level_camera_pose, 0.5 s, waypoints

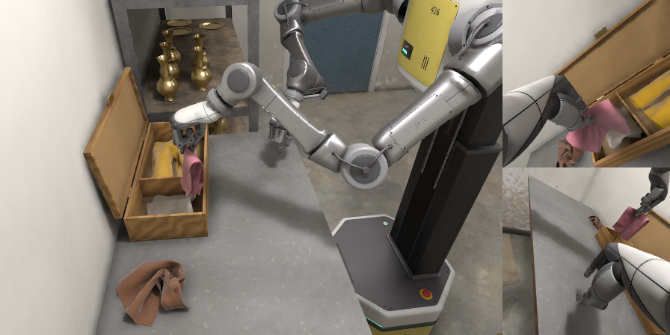R 103 660 966, -3 100 -7, -57 -7 -82, 21, tips 14 25 134, 16 77 135, 7 47 80, -11 43 72. L -164 511 734, -18 98 -2, 98 18 11, 0, tips 17 -42 135, 17 -58 136, 7 -48 68, -11 -47 60. Base. Camera 742, 0 61 79, 100 0 0
R526665491497600493443493418021t500500500i500500500m500500500r500500500 L459628434482598498598518511000t500500500i500500500m500500500r500500500 B500500500

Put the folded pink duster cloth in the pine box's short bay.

R526665491497600494443493418021 L432636433469595497595531508000t503475489i505527488m500501501r500501500
